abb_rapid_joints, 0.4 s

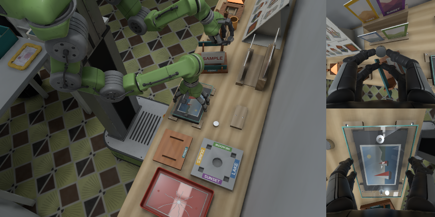R joints -29 -26 61 71 129 136 -22, 392 -23 41, 0 0 -100, -100 0 0, 126, tips 19 -71 147, 18 72 147, -18 72 147, -18 -71 147. L joints -5 -38 60 107 23 -123 118, 457 246 191, 50 28 -82, -10 -92 -38, 19, tips 18 18 147, 18 -18 147, -18 -9 144, -18 9 144. Torso joints 701. Base. Camera 596 -561 986, -28 42 -86, 92 39 -11
T_ROB_R: MoveAbsJ [-29.2,-25.8,61.4,71.0,129.0,135.9,-21.8], vmax, fine, tool0;
T_ROB_R: g_MoveTo 126.1;
T_ROB_R: Set_thumb [18.6,-70.7,147.2];
T_ROB_R: Set_index [18.4,71.8,146.7];
T_ROB_R: Set_middle [-18.4,71.7,146.9];
T_ROB_R: Set_ring [-18.4,-70.8,147.2];
T_ROB_L: MoveAbsJ [-5.3,-38.2,60.2,107.1,23.1,-122.7,118.1], vmax, fine, tool0;
T_ROB_L: g_MoveTo 19.5;
T_ROB_L: Set_thumb [18.4,17.9,146.6];
T_ROB_L: Set_index [18.4,-17.6,146.6];
T_ROB_L: Set_middle [-18.4,-8.9,144.1];
T_ROB_L: Set_ring [-18.4,9.0,144.2];
Set_torso [701.4];
Set_base [0.0,0.0,0.0];

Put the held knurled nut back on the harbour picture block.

T_ROB_R: MoveAbsJ [-29.1,-25.4,60.3,71.2,129.9,134.7,-21.0], vmax, fine, tool0;
T_ROB_R: g_MoveTo 111.5;
T_ROB_R: Set_thumb [18.6,-52.2,151.2];
T_ROB_R: Set_index [18.4,41.1,152.6];
T_ROB_R: Set_middle [-18.4,40.9,152.8];
T_ROB_R: Set_ring [-18.4,-41.3,152.2];
T_ROB_L: g_MoveTo 4.7;
T_ROB_L: Set_thumb [18.4,14.6,145.9];
T_ROB_L: Set_index [20.4,-13.1,145.6];
T_ROB_L: Set_middle [-18.4,-13.3,145.7];
T_ROB_L: Set_ring [-18.4,13.1,145.8];
